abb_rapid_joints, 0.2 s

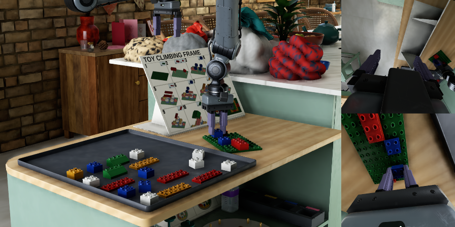R joints 42 31 -99 61 -40 -19 54, 379 -263 38, -1 0 -100, -88 48 1, 30. L joints 23 -6 -13 82 1 -106 13, 546 118 326, 0 0 -100, 0 -100 0, 94. Torso joints 683. Base. Camera -1076 -1389 540, 72 66 -24, 68 -74 0
T_ROB_R: MoveAbsJ [42.5,31.5,-98.9,61.3,-40.3,-18.5,53.6], vmax, fine, tool0;
T_ROB_R: g_MoveTo 30.5;
T_ROB_L: MoveAbsJ [23.2,-5.5,-13.5,81.7,1.1,-105.5,13.5], vmax, fine, tool0;
T_ROB_L: g_MoveTo 94.0;
Set_torso [682.7];
Set_base [0.0,0.0,0.0];

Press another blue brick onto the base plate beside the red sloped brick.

T_ROB_R: MoveAbsJ [42.1,30.9,-99.0,60.0,-39.8,-18.1,53.1], vmax, fine, tool0;
T_ROB_R: g_MoveTo 20.5;
Set_base [0.0,-0.1,0.0];
